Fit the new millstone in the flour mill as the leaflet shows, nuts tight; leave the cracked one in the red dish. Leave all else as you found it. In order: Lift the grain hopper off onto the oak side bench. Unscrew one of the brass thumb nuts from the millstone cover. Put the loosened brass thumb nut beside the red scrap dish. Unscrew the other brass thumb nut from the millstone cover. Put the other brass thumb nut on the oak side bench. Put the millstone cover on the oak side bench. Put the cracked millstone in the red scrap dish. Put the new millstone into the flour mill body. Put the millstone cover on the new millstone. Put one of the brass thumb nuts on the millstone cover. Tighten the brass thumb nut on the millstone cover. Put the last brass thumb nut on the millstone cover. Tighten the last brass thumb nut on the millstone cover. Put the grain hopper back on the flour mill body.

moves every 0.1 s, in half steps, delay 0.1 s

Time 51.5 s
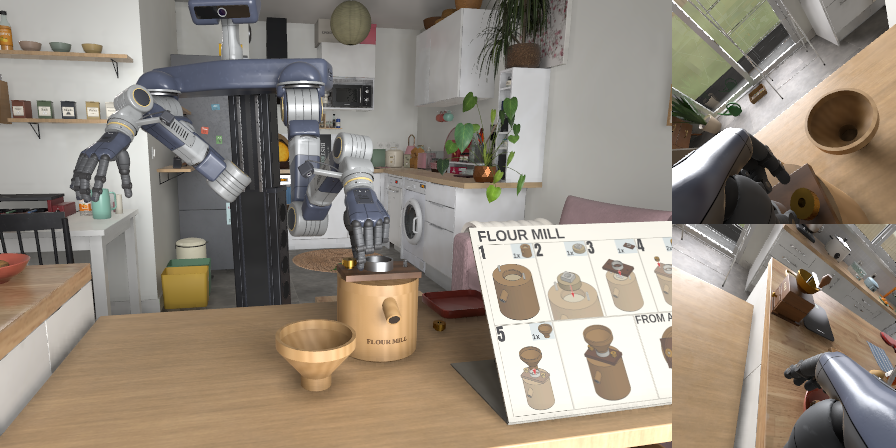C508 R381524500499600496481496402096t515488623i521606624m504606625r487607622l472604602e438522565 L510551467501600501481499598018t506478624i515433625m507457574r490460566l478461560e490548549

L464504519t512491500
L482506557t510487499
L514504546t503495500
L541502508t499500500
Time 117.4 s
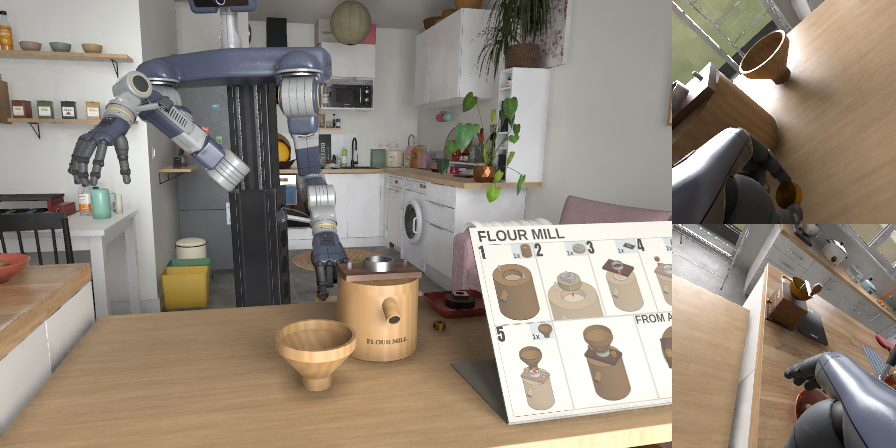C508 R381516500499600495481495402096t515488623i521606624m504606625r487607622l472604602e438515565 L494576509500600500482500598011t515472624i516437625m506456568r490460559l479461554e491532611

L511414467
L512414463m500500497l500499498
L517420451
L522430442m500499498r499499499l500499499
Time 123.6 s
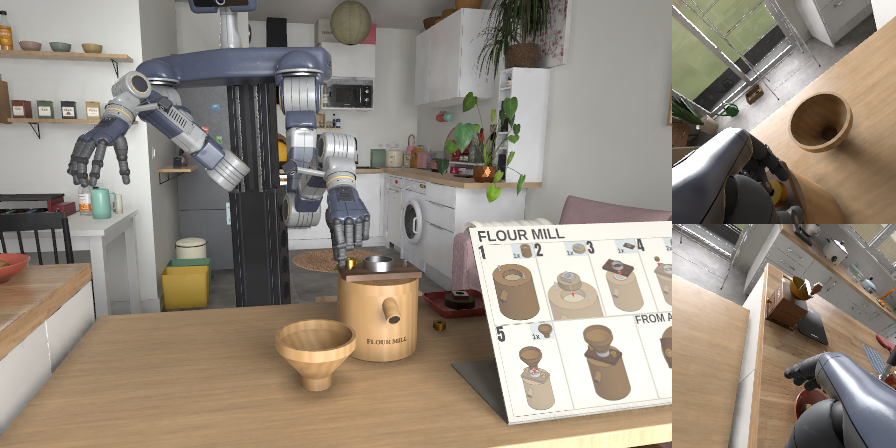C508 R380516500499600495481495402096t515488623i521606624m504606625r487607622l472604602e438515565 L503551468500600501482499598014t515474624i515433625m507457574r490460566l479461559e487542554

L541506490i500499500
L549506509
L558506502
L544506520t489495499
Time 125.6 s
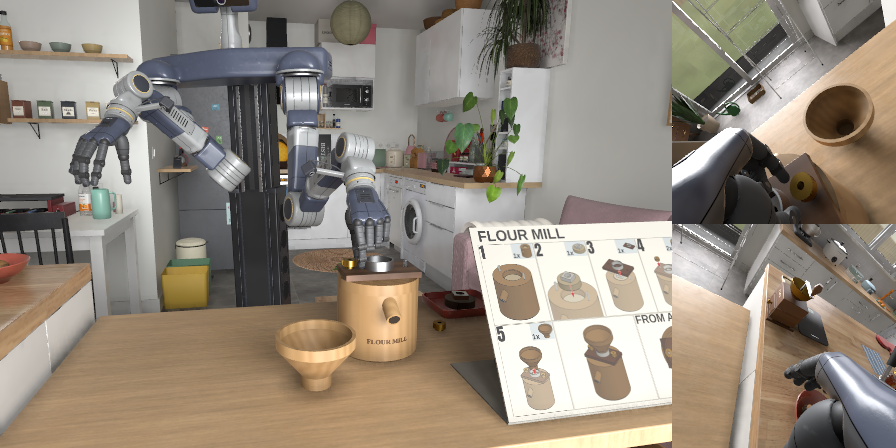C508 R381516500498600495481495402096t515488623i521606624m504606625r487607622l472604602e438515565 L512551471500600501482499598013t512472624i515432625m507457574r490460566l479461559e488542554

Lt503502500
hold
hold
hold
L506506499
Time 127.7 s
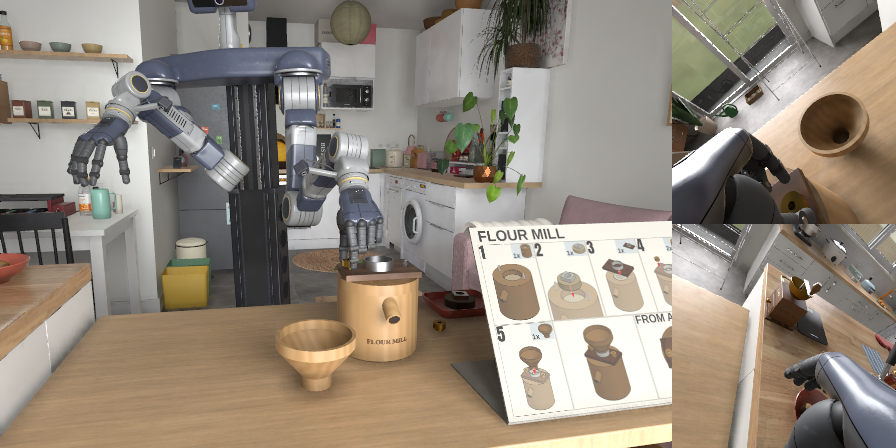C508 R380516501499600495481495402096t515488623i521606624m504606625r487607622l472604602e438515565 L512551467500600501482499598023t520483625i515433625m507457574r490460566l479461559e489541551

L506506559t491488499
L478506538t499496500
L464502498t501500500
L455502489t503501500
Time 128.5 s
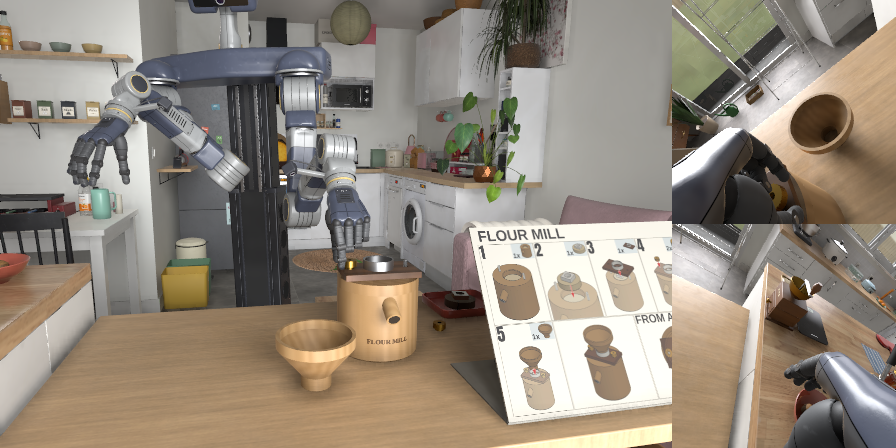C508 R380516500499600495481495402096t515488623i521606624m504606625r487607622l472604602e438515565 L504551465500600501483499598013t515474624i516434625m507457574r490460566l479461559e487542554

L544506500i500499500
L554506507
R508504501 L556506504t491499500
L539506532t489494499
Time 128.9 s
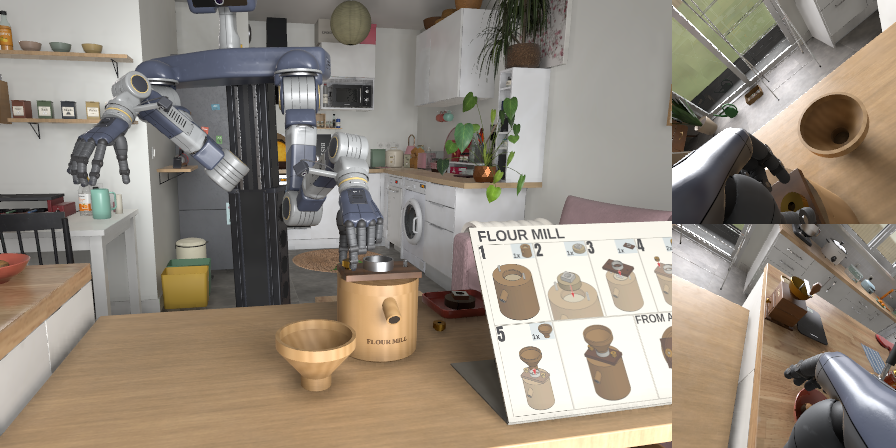C508 R380516501499600495481495402096t515488623i521606624m504606625r487607622l472604602e438515565 L511551467500600501482499598024t521484626i516433625m507457574r490460566l479461559e489541551

L508506559t490488498
L478506538t498496499
L464502498t501499500
L453504489
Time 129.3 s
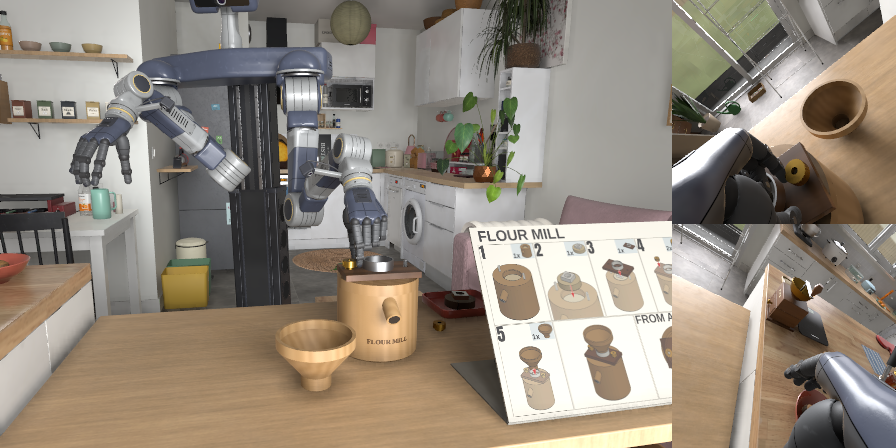C508 R382516500498600495481495402096t515488623i521606624m504606625r487607622l472604602e438515565 L511551474500600500481500598016t513473624i514428626m507457574r490460566l479461559e488543559

L446506493
L471506467i502512499
L504504438i501512499
L530504459i500503500
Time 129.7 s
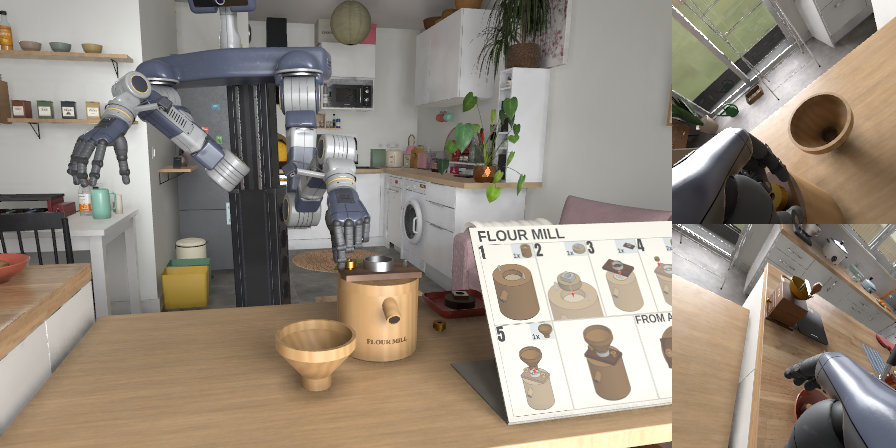C508 R380516500499600495481495402096t515488623i521606624m504606625r487607622l472604602e438515565 L503551467500600501482499598014t515474624i515433625m507457574r490460566l479461559e487542554

L544506500i500499500
L554506507t498500500
L558506504t492499500
L539506532
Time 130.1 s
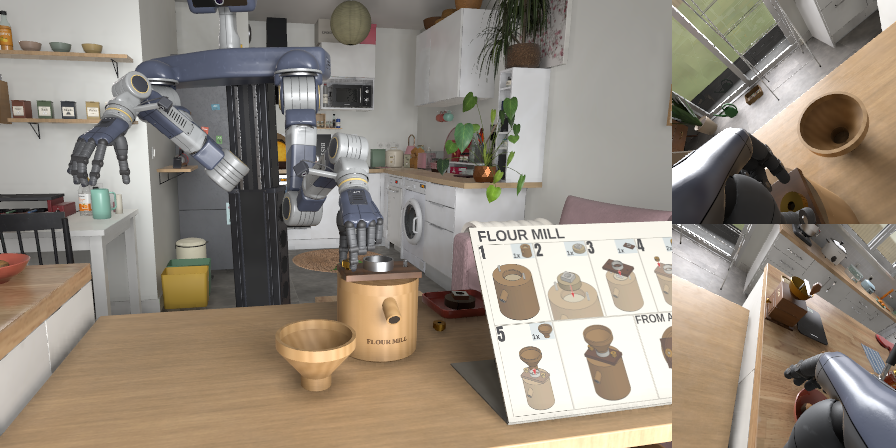C508 R380516501499600495481495402096t515488623i521606624m504606625r487607622l472604602e438515565 L512551467500600501482499598024t521484626i515433625m507457574r490460566l479461559e489541551

L506506559t490488498
L478504538t498496499
L464502498t501500500
L453504489
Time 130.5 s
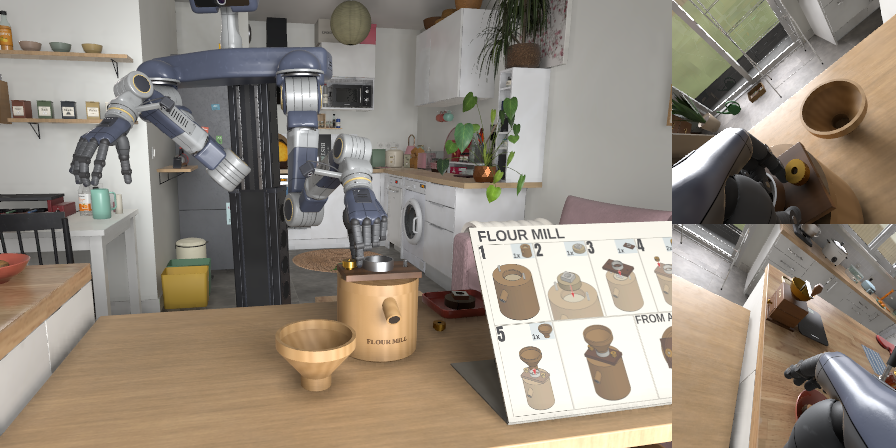C508 R381516500498600495481495402096t515488623i521606624m504606625r487607622l472604602e438515565 L511552475500600500481500598016t513473624i514428626m507457574r490460566l479461559e488543559

L446504493
L471506467i502512499
L504504436i502513499
L530504459i500503500
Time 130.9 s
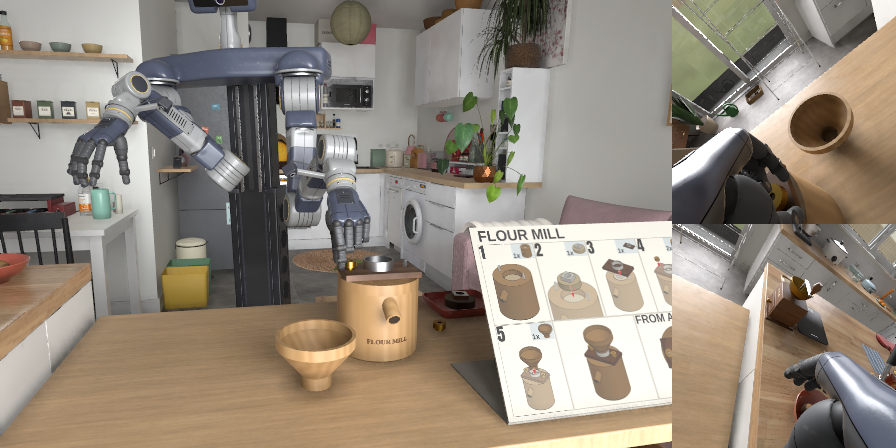C508 R380516500499600495481495402096t515488623i521606624m504606625r487607622l472604602e438515565 L503552467500600501482499598014t515474624i515433625m507457574r490460566l479461559e487542554

L544506504i500499500
L545506529i499498500
L543506532t492499500
L530506517t491496499
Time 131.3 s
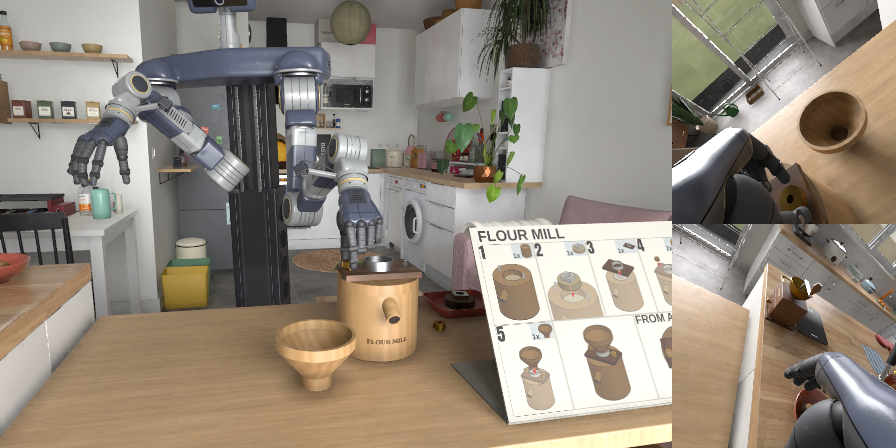C508 R381516501499600495481495402096t515488623i521606624m504606625r487607622l472604602e438515565 L511552470500600501482499598016t516476625i515433625m507457574r490460566l479461559e488542555

Lt498498499
hold
Lt502500500
hold
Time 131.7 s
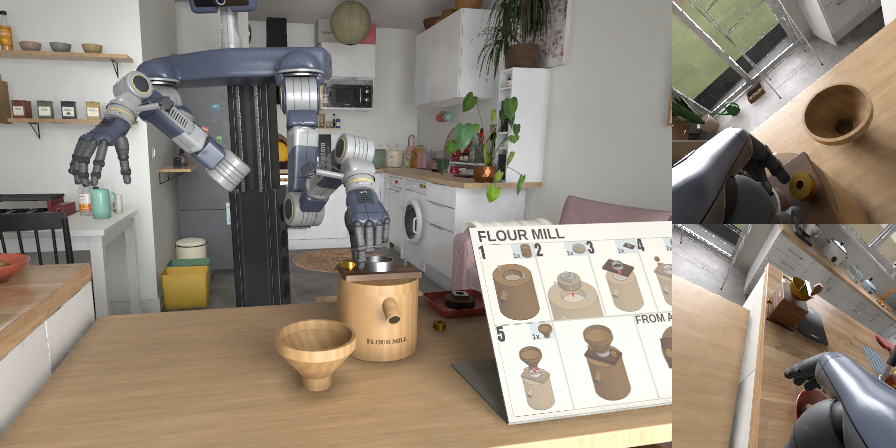C508 R381516500499600495481495402096t515488623i521606624m504606625r487607622l472604602e438515565 L512552471500600501482499598014t514474624i515433625m507457574r490460566l479461559e489542555

L504504500
hold
L504504500
hold
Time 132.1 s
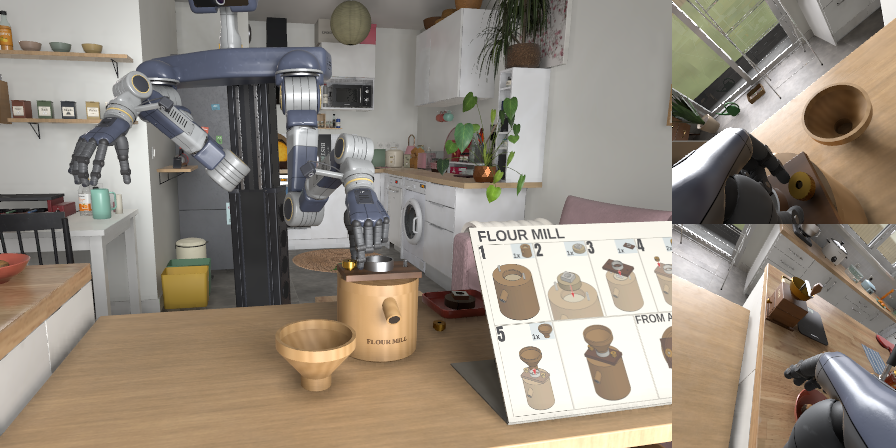C508 R381516500499600495481495402096t515488623i521606624m504606625r487607622l472604602e438515565 L512552471500600501482499598014t515474624i515433625m507457574r490460566l479461559e488542555

hold
hold
hold
L501504514
L497504526
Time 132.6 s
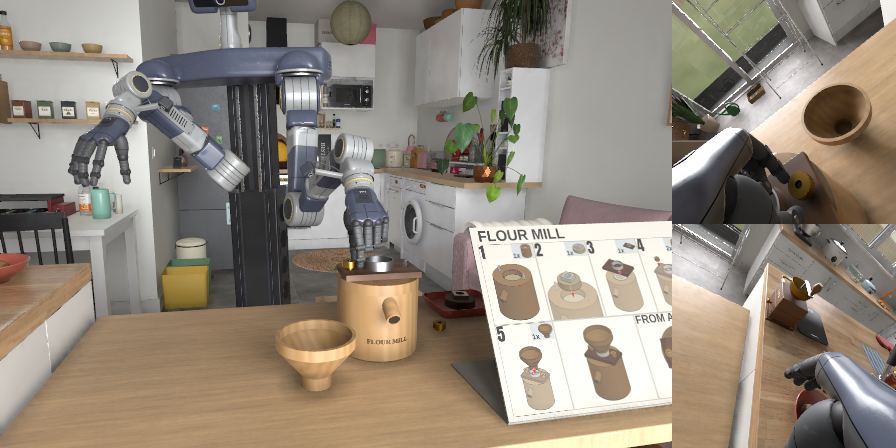C508 R381516500499600495481495402096t515488623i521606624m504606625r487607622l472604602e438515565 L512552472500600501482499598014t515474624i515433625m507457574r490460566l479461559e488542556

L487504513
L475506493
L463506490
L458506494i502508499
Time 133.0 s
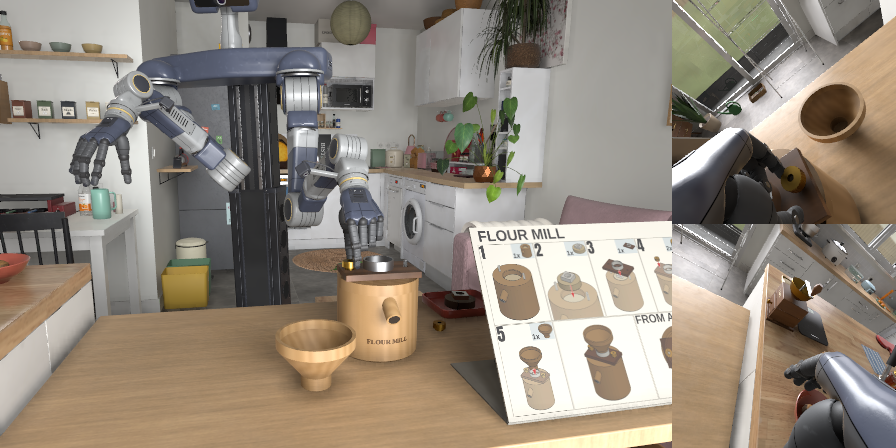C508 R381516500498600495481495402096t515488623i521606624m504606625r487607622l472604602e438515565 L507552473500600500482500598019t515474624i513424626m507457574r490460566l479461559e488543559

L479506474i502512498
L505504450i502512498
L525504466i500503499
L536506498i500498501
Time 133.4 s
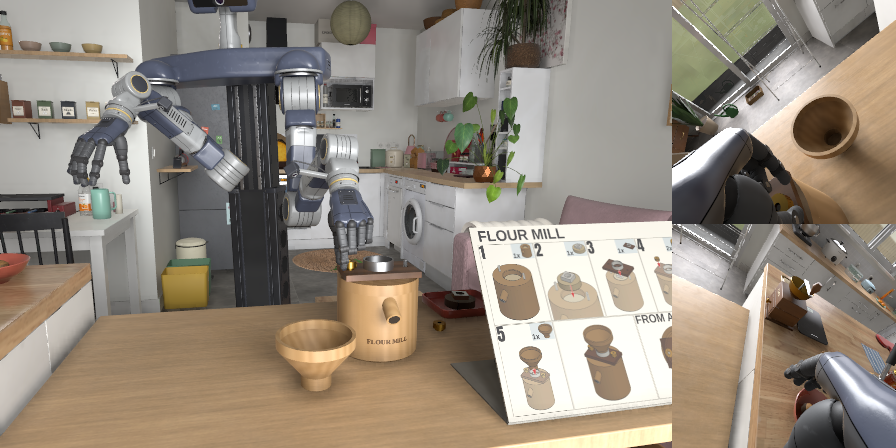C508 R381516500499600495481495402096t515488623i521606624m504606625r487607622l472604602e438515565 L505552467500600501483499598014t517475624i516436624m507457574r490460566l479461559e488541553

L544506504
L546506503t493498500
L530504525t491494499
L505504547t492490499
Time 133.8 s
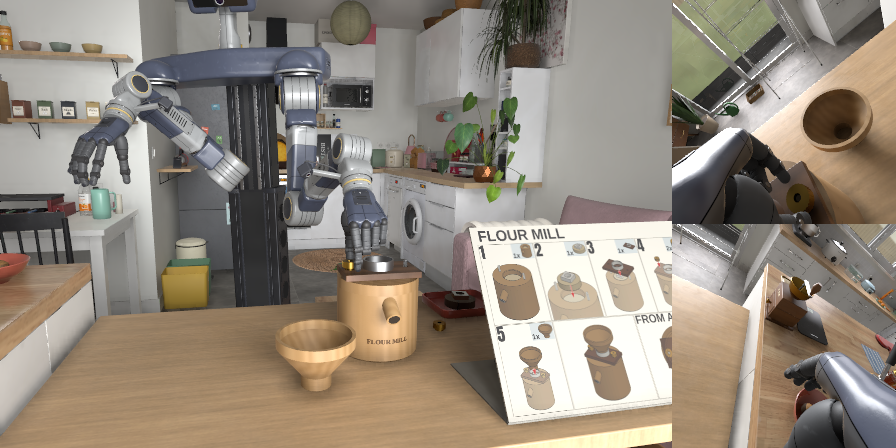C508 R381516500499600495481495402096t515488623i521606624m504606625r487607622l472604602e438515565 L512552470500600501482499598016t515476625i516433626m507457574r490460566l479461559e489542554

L483504532t499497500
L472502501t501500500i499500500
L463504492t502501500
L458506494i502507499
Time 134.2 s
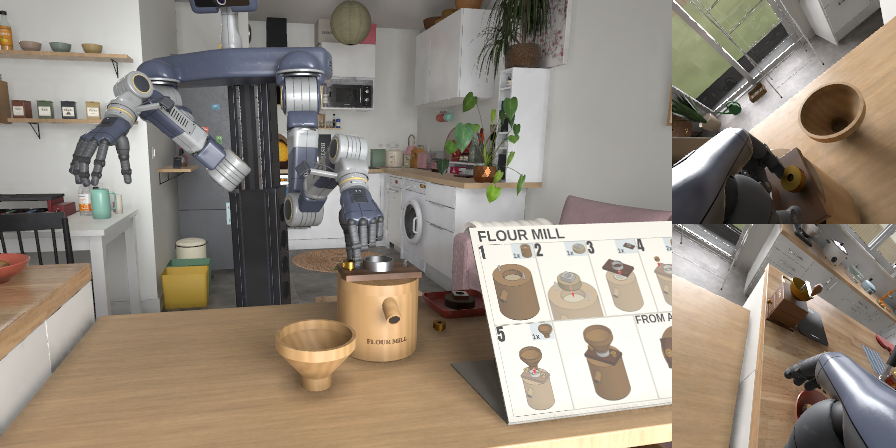C508 R381516500498600495481495402096t515488623i521606624m504606625r487607622l472604602e438515565 L508552473500600500481500598018t514474624i513423627m507457574r490460566l479461559e488543559

L475506471i502512498
L505504450i502513498
L525504466i500504499
L536506498i500499500
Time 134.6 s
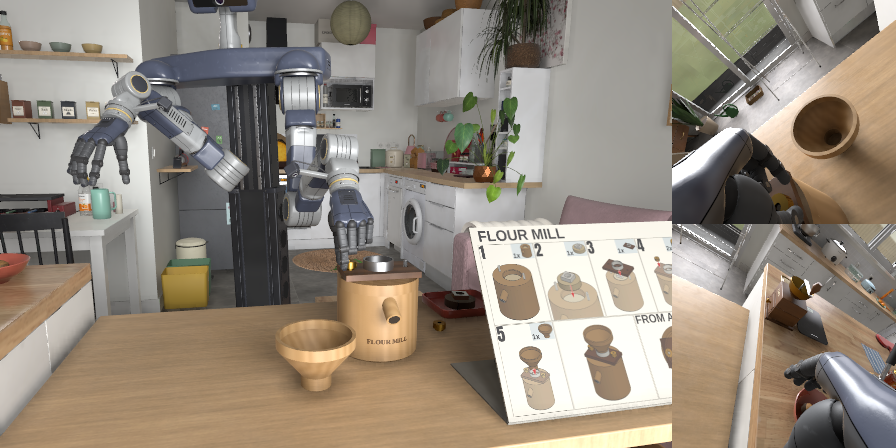C508 R380516500499600495481495402096t515488623i521606624m504606625r487607622l472604602e438515565 L505552467500600501483499598015t517476625i516436625m507457574r490460566l479461559e488541553

L544506504i499497501
L546506503
L530504525t491493498
L503504547t493491498
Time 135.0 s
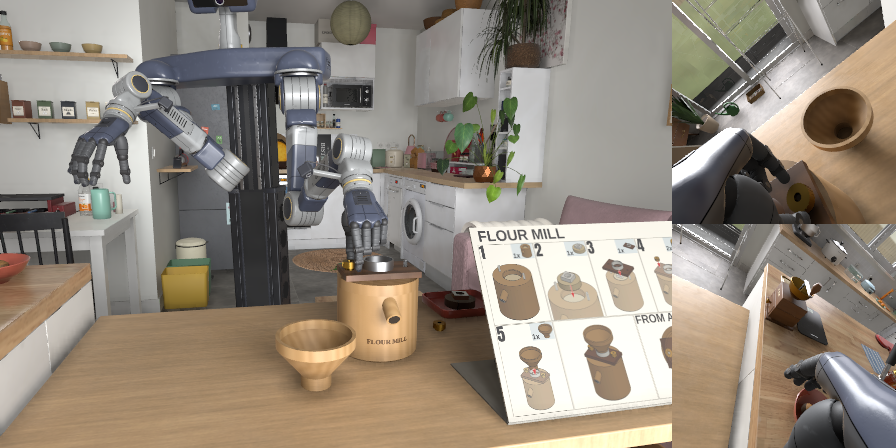C508 R381516500499600495481495402096t515488623i521606624m504606625r487607622l472604602e438515565 L512552470500600501482499598016t515476625i515433626m507457574r490460566l479461559e489542554

L483504532t499497500
L472502501t501500501
L463504492t502501500i501503499
L455504489t502501500
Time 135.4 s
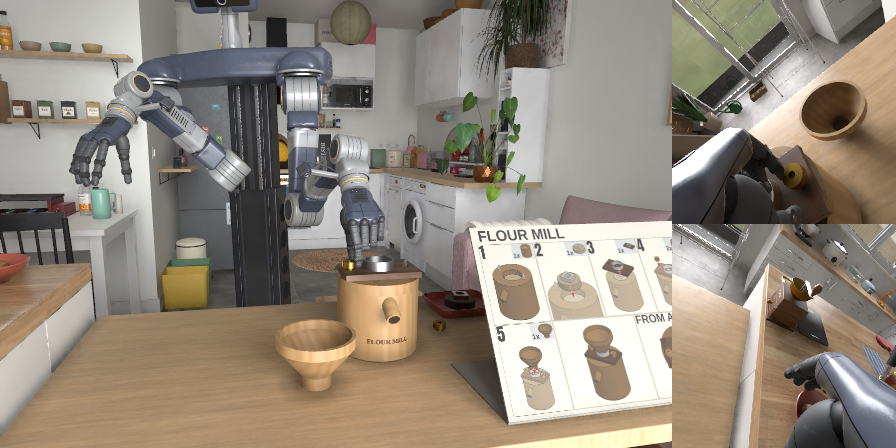C508 R382516500498600495481495402096t515488623i521606624m504606625r487607622l472604602e438515565 L510552474501600501480500598017t514473624i513425626m507457574r490460566l479461559e488543559

L463504466t501501500i502509498
L497506447i502514498
L523504466i501505499
L538506498i500500501
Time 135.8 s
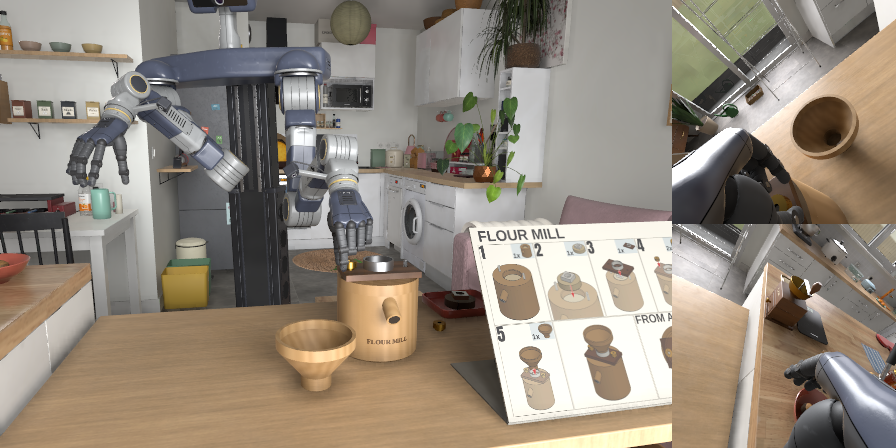C508 R380516500499600495481495402096t515488623i521606624m504606625r487607622l472604602e438515565 L505552466500600501483499598014t516475625i516435624m507457574r490460566l479461559e488541553

L546504507i499498501
L548506503t493499500
L537506512t489499500i500499500
L521506526t484497500
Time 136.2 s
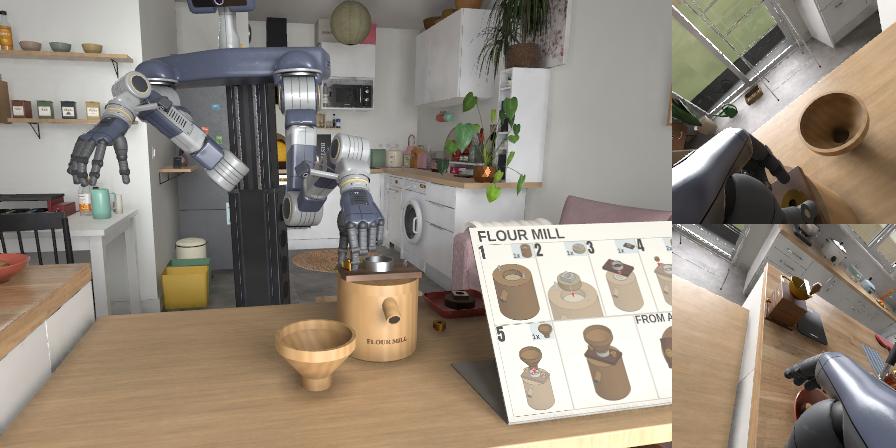C508 R380516500499600495481495402096t515488623i521606624m504606625r487607622l472604602e438515565 L510552468499600501483499598019t529479625i515433625m507457574r490460566l479461559e489541553

L504506520t483495499
L480504502t493497499
L480502494t499499500
Lt502500500
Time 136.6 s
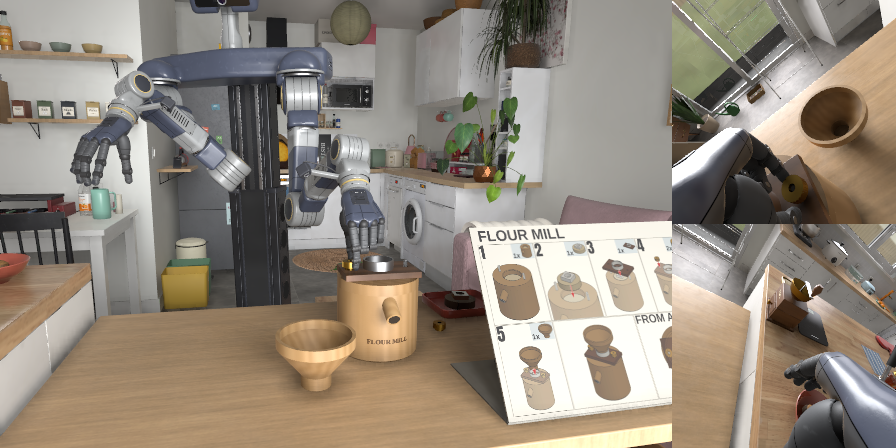C508 R381516500498600495481495402096t515488623i521606624m504606625r487607622l472604602e438515565 L509552470500600501482499598014t512474624i515432625m507457574r490460566l479461559e488542556

hold
hold
Lt501496500i500504500
Li500505500
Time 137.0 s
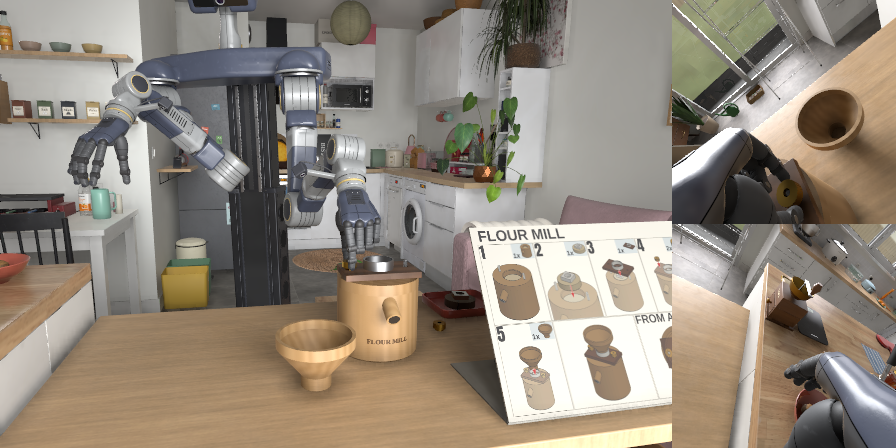C508 R381516500499600495481495402096t515488623i521606624m504606625r487607622l472604602e438515565 L508552470500600501482499598013t515473624i515432626m507457574r490460566l479461559e488542556

Lt501496500i499500500
L502506498t500496499i500506498
Lt501488497i502514496m500500498r500499498l500500499
Lt502480493i503522493m500500497r500500497l500500497
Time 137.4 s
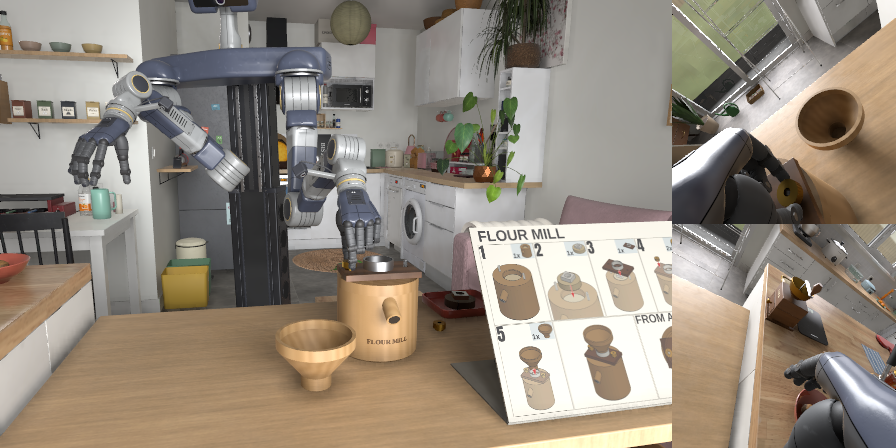C508 R381516500499600495481495402096t515488623i521606624m504606625r487607622l472604602e438515565 L508552470500600501482499598010t514471624i515434625m507457573r490460565l479461559e488542556

L504504498500502500500t503478492i504523492m500500497r500500497
L504504500500516500500i504523492m500500497r500500497l501500497
L504504500502532500500m500500497r500500497
L504504498502538500500t503479493m500500497r500500497l501499498
L502504498502538500500m500500497r500500497l500500498
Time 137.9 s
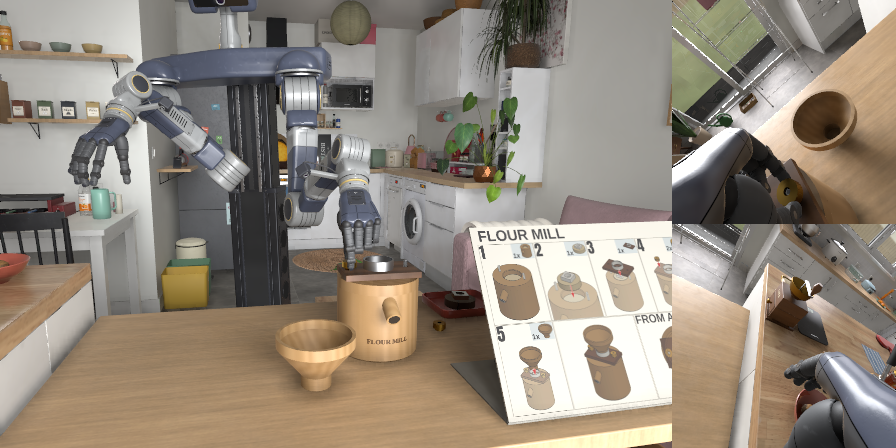C508 R381516500499600495481495402096t515488623i521606624m504606625r487607622l472604602e438515565 L508552470500600501498499600009t516469624i515435625m507457569r490460561l479460555e489542554

L502504498502538500500
L502504498502536500500t499480493m500500497r500499497l500500498
L502504498500524500500
Lt496480493m500499497
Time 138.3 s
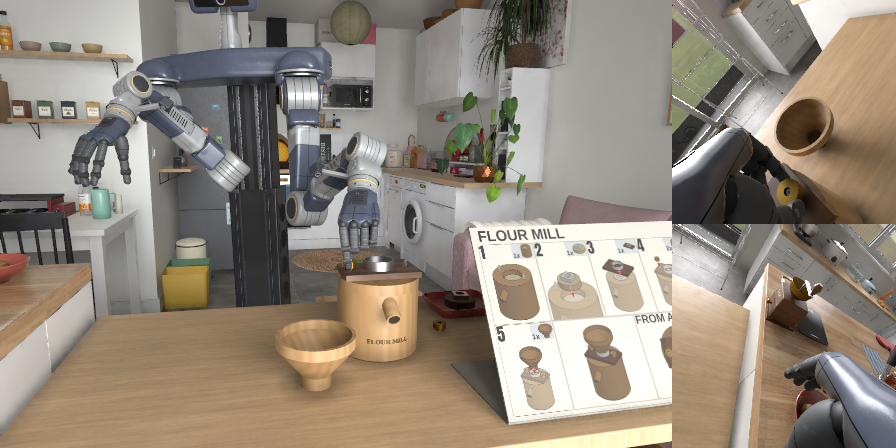C508 R381516500499600495481495402096t515488623i521606624m504606625r487607622l472604602e438515565 L508552470500600501524499597008t519469624i515435625m507457565r491460558l479460553e491541550

Lr499499499l500499499
hold
Lt496484495i503517494r500499499
Lt499495499i501506499r501500500
Lt500501500i500499500l500501501
Lt500502500i500498500
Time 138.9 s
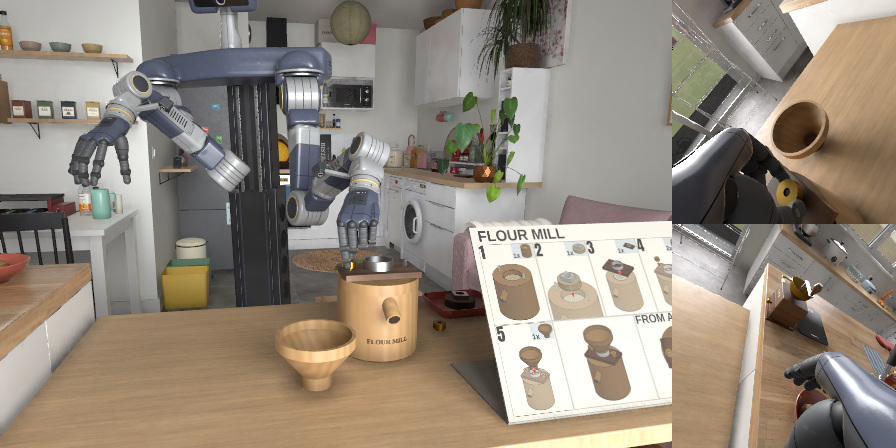C508 R381516500499600495481495402096t515488623i521606624m504606625r487607622l472604602e438515565 L508552470500600500525500597011t519471624i515434626m507456563r491459557l478459552e491541550

Lt500503500i500497500
L504504498502500500500t500504500i500496500
Lt498511500i500490500m500501505r499501504l500500502
L506504499t497510500m500500506l500500503
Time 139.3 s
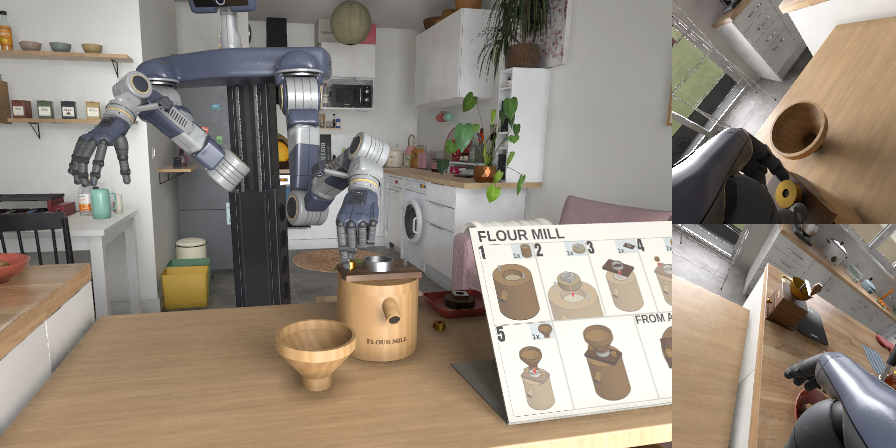C508 R381516500499600495481495402096t515488623i521606624m504606625r487607622l472604602e438515565 L508552470500600501525499597019t519476624i515428625m507456564r491459558l478460553e491541550

Lt497508500m499499507r499499505
Lm499500506r500500505l501502503
Lm500501505l501502503
Lt499501500r500501503
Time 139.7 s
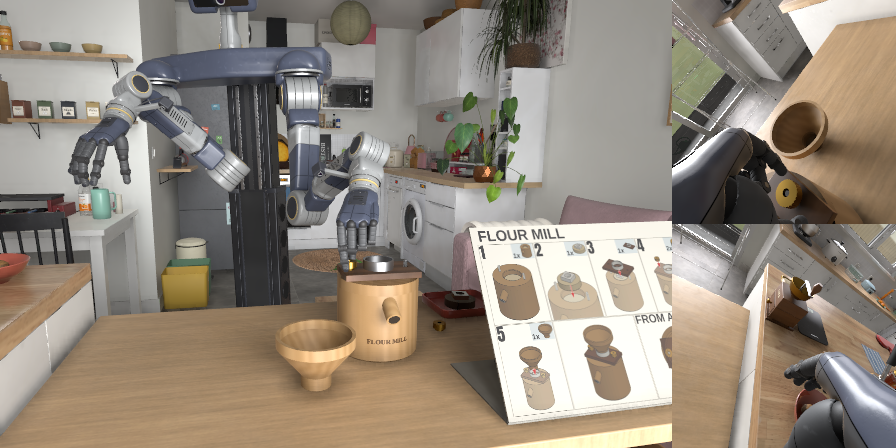C508 R381516500499600495481495402096t515488623i521606624m504606625r487607622l472604602e438515565 L508552470500600501525499597029t516484624i515422625m506457573r490460564l479462557e491541550

L504502498l500500502
L504486498t499500500r500500501
L506470499l500499501
L514460501
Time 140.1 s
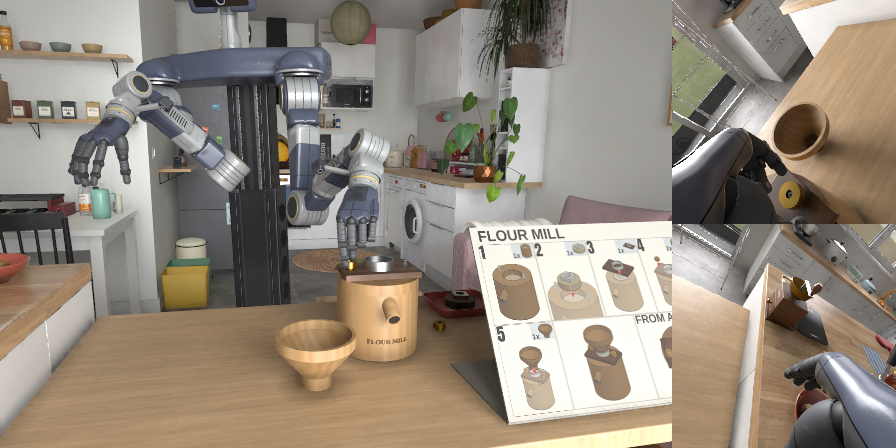C508 R381516500499600495481495402096t515488623i521606624m504606625r487607622l472604602e438515565 L508548470500600501525499597030t515484624i515422625m507457574r490460566l479462559e492540548

L526458505502496500500
L551472511502492500500
L575486518500492500500
L590498521500488500500
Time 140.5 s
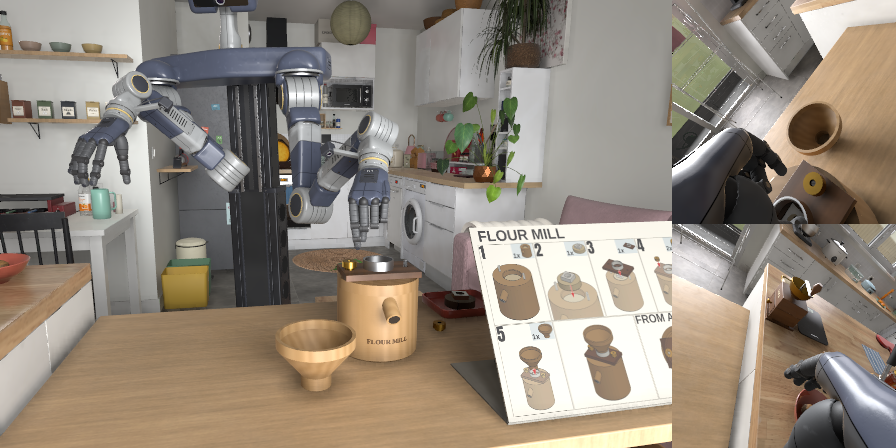C508 R381516500499600495481495402096t515488623i521606624m504606625r487607622l472604602e438515565 L518541473500600500521500598030t515484624i515422625m507457574r490460566l479461559e495538543

L598506524502486500500
L600512526502484500500
L598520528502482500500
L590536529502482498500
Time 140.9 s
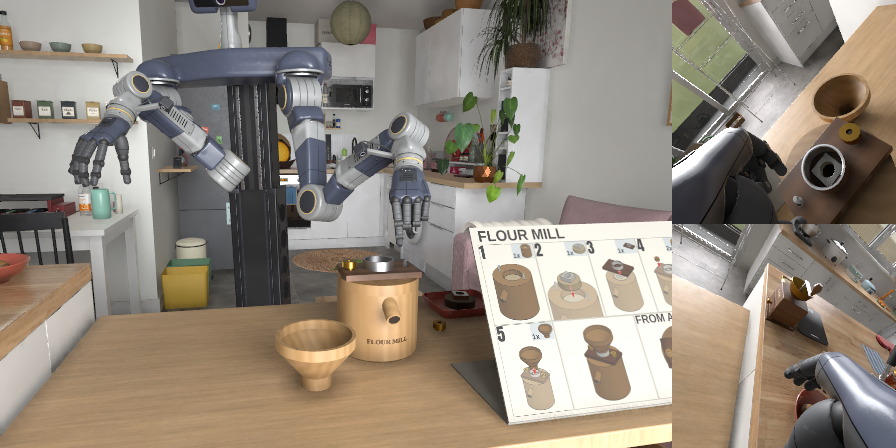C508 R381516500499600495481495402096t515488623i521606624m504606625r487607622l472604602e438515565 L538543479499600501509500600030t515484624i515422625m507457574r490460566l479461559e501536541

L579552530502482498500
L565570531500482498500
L555584530500482498500
L545592529500482498500
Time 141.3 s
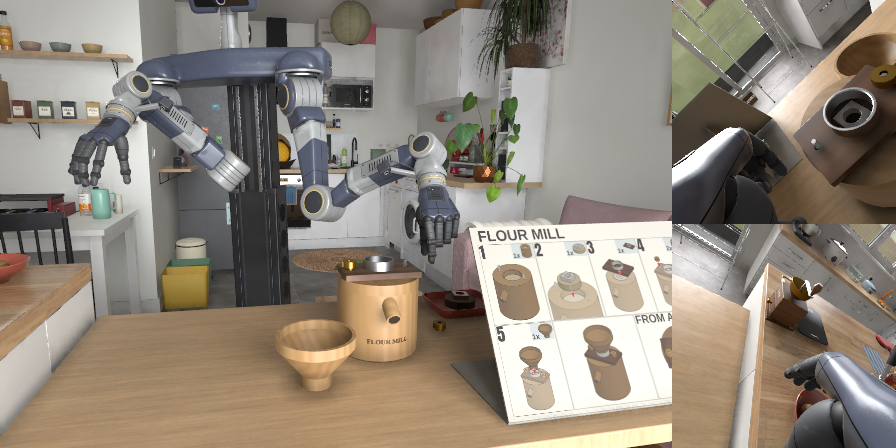C508 R381516500499600495481495402096t515488623i521606624m504606625r487607622l472604602e438515565 L552557486499600501495499600030t515484624i515422625m507457574r490460566l479461559e501538546

L540594526500482498500
L534594523500486500500
L528588521502488500500
L521572514502492498500
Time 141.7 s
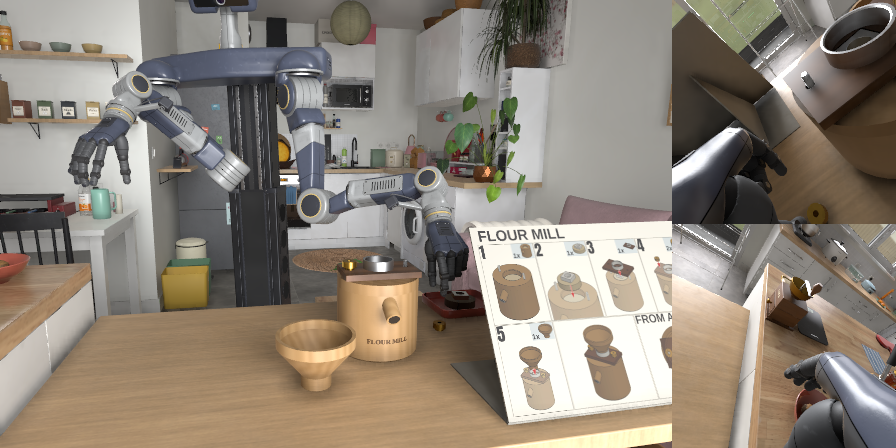C508 R381516500499600495481495402096t515488623i521606624m504606625r487607622l472604602e438515565 L558575492499600501484499599030t515484624i515422625m507457574r490460566l479461559e498540551

L514552505500494498500
L510530503
hold
L508508501
